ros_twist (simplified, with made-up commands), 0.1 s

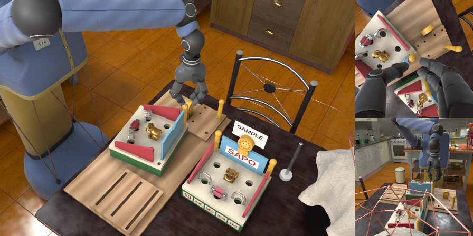R 793 61 232, 0 0 -100, 62 78 0, 23, tips 0 -24 177, 15 22 178, -15 20 178. Base. Camera 1229 -756 1139, -34 58 -74, 84 54 3

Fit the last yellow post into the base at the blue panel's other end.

twist: {linear: {x: 0.013, y: 0.044, z: 0.006}, angular: {x: 0.12, y: -0.09, z: 0.57}}
gripper: {position: 0.045}
thumb: {thumb_x: 0.000, thumb_y: 0.000, thumb_z: 0.000}
index: {index_x: 0.000, index_y: 0.000, index_z: 0.000}
middle: {middle_x: 0.000, middle_y: 0.000, middle_z: 0.000}
cmd_vel: {linear: {x: 0.000, y: 0.000}, angular: {z: 0.00}}
